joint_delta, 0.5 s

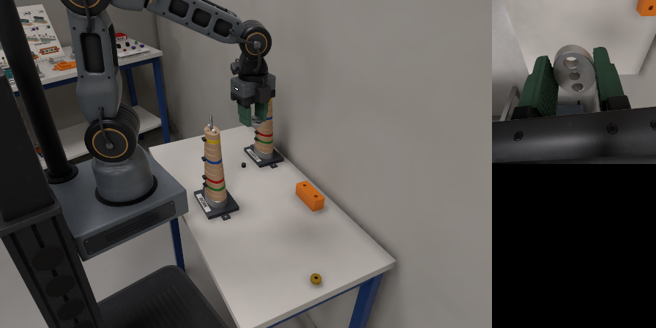R joints 29 -4 120 0 64 63, 352 -163 323, 1 0 -100, 100 -4 1, 37. Torso joints 476. Base. Camera -155 -781 723, 51 65 -56, 79 -62 0

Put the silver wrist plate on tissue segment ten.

R349344613502547743495 B500500500
